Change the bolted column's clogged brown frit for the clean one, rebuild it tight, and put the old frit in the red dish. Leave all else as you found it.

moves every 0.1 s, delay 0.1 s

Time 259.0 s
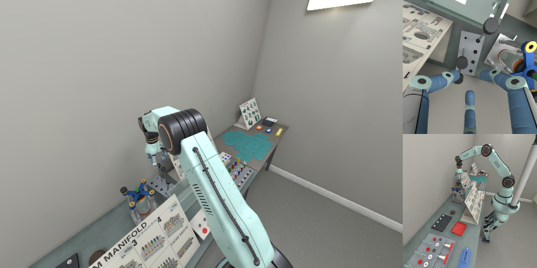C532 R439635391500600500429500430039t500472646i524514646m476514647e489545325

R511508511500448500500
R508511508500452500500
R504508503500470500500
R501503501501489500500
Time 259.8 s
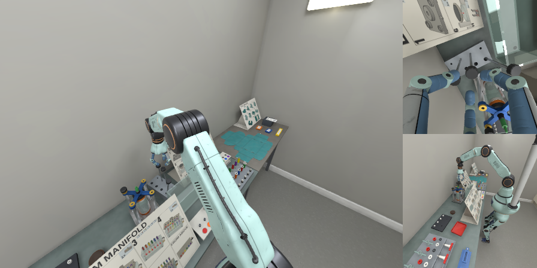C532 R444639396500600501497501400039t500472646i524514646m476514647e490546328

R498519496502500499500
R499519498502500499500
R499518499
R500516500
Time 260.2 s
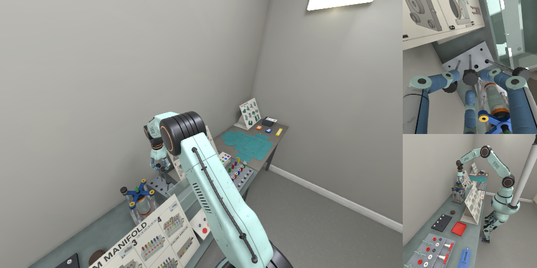C532 R443647394502600503498503400039t500472646i524514646m476514647e488548328

R501510500
hold
hold
Rt500504501i497498501m505497500
hold
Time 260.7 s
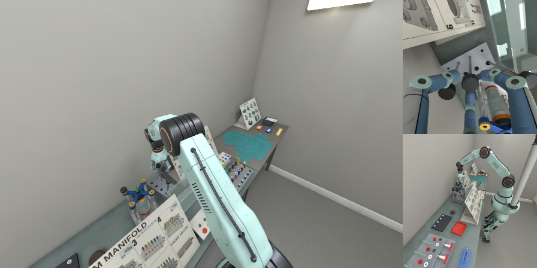C532 R443650394502600504498504400039t500472646i524514646m476514647e488549329

Rt500504500i496497500m505497499
Rt500506500i495497500m505497500
Rt500506500i495497500m505497500
Ri495497500
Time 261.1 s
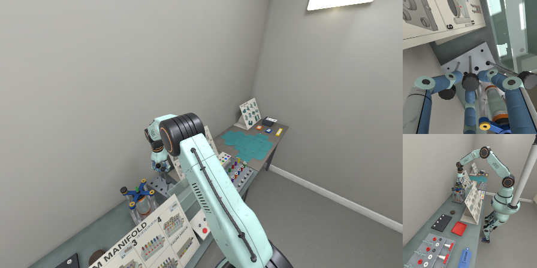C532 R443650394502600504498504400029t500477647i520511647m481511647e488549329

Rt500503499i495497498m505497498
Rt500509495i487492493m513492493
Rt500516491i479488487m520488487
Rt500518491i478488486m522487486
Rt500517492m521488487
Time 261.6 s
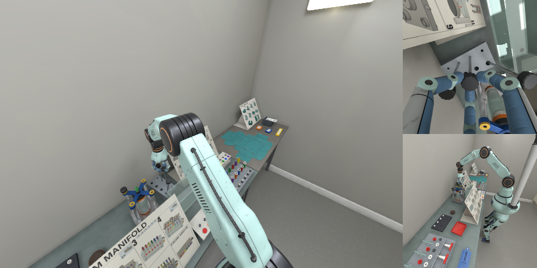C532 R443650394502600504498504400024t500480646i518510647m483509647e488549329

Ri479488487
hold
hold
R501493502498500501500
R502486505497500502500
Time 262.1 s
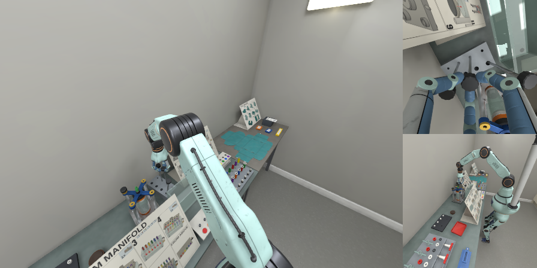C532 R443650394502600504498504400023t500480646i517510646m484509646e488549329

R502483505
R501482502499500500500
R500480500
R500479500
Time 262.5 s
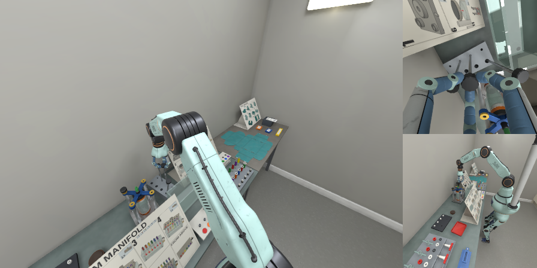C532 R444643396500600500498500400023t500480646i517510646m484509646e489548329

R500477500
R499471498
R498464493500499500500
R498459486499497500500
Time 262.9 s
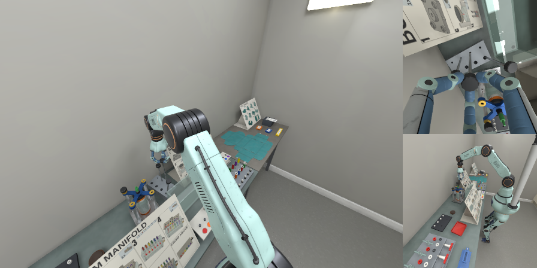C532 R443633395500600500497500400023t500480646i517510646m484509646e491545327

R497457479499495500500
R496459474500494500500
R496460471500494500500
R496461470500494500500
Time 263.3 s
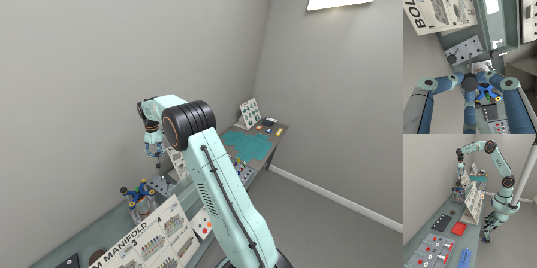C532 R442615387500600500504500400023t500480646i517510646m484509646e494536319

R496462470499493500500
R496463469499493500500
R495466466500494500500
R494471462500494500500
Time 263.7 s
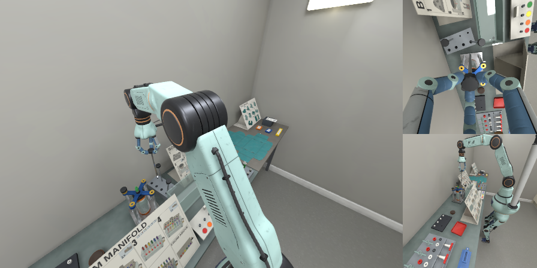C532 R441598374500600500514500401023t500480646i517510646m484509646e498528308

R495484461499493499500
R495497465499493499500
R496508478499493500500
R498513490499494501500
